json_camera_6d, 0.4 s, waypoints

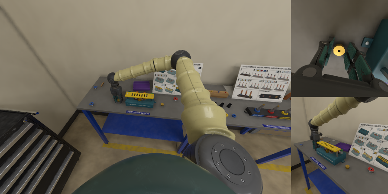R -240 25 941, 0 71 70, 97 16 -16, 38. Base. Head -35 45. Camera 702, 0 -71 -71
{"arm": {"position": [-0.240, 0.025, 0.941], "rotation": [0.227, -0.683, 0.694, 0.974, 0.158, -0.164], "gripper": 0.038}, "base": [0.000, 0.000, 0.000], "head": [-0.611, 0.786]}

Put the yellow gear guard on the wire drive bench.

{"arm": {"position": [-0.219, -0.053, 0.859], "rotation": [0.630, -0.547, 0.552, 0.777, 0.441, -0.450], "gripper": 0.038}, "base": [0.000, 0.000, 0.000], "head": [-0.610, 0.786]}
